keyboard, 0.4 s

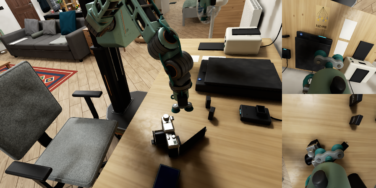R 94 424 423, 8 100 1, 100 -8 -6, 40. L 301 237 888, 0 100 0, 39 0 92, 40. Camera 537, -9 61 79, 99 15 0

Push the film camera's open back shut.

R> d11 f54 w7 q2 l5
